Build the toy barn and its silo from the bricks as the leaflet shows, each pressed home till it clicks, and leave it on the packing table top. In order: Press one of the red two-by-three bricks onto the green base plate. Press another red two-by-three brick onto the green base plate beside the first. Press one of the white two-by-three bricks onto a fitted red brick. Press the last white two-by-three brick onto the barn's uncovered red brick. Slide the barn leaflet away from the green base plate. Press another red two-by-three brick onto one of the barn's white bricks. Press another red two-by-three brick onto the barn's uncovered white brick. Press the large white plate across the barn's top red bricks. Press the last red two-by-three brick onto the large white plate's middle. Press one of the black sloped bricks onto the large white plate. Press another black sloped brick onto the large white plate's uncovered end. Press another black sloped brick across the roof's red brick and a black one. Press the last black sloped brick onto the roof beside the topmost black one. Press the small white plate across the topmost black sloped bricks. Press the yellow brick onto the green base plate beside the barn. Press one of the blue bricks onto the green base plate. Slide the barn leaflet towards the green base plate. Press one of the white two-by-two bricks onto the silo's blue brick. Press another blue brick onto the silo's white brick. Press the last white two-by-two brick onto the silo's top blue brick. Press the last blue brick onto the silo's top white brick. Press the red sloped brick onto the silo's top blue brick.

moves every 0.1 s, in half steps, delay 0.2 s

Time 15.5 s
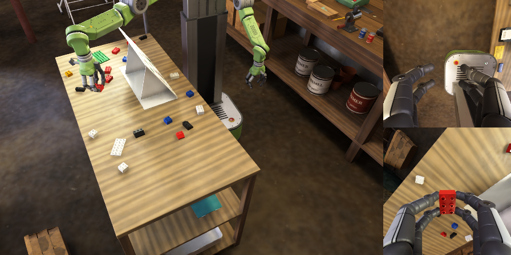C547 R386714516506600501525497597025t518481646i518521646m482520646r482480646e433641574 L593802627500600500406500465049t518533646i518467646m482467646r482533646e569692683

B492507457
B490510445
B488511439
B488511438
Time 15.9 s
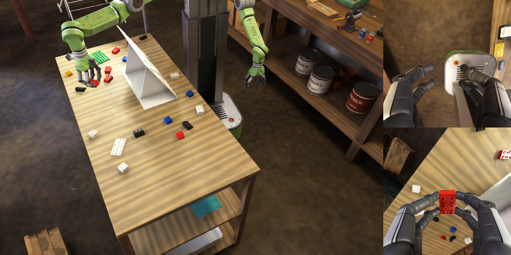C547 R374714532506600501534497594025t518481646i518521646m482520646r482480646e424641589 L590802624500600500403500474049t518533646i518467646m482467646r482533646e572692682

B490510445
B492508456
B495504471
B498501487
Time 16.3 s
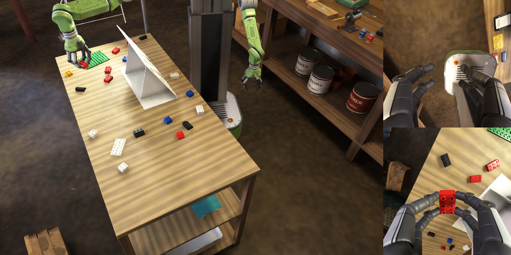C547 R355714568506600499550498587025t518481646i518521646m482520646r482480646e415641612 L584802620500600500400500491049t518533646i518467646m482467646r482533646e576692679

B499499488
B497497474
B495496456
B494495444
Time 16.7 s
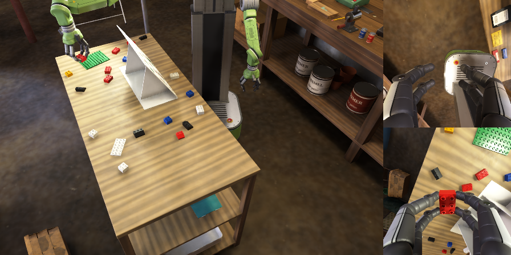C547 R348714581506600499556497583025t518481646i518521646m482520646r482480646e411641620 L580803616500600500400500499049t518533646i518467646m482467646r482533646e576692677

B493495438
B493495438
B494495445
B495496457
